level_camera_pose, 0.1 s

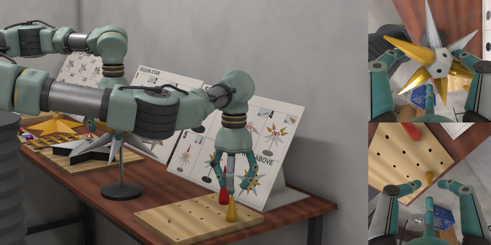R 120 502 1358, 0 100 0, 75 0 -67, 40, tips 0 -28 147, 24 14 146, -24 13 146. L -190 418 1571, 0 100 0, 71 0 70, 111, tips 0 63 147, 56 -32 147, -55 -32 146. Base. Camera 595, 0 25 97, 100 0 0
R530625590500600500575500433040t500500500i500500500m500500500 L453605643500600500571500570111t500500500i500500500m500500500 B500500500

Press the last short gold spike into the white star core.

R530635590500600500575500433039 L453605643500600500571500570101t500495500i495503500m505503500
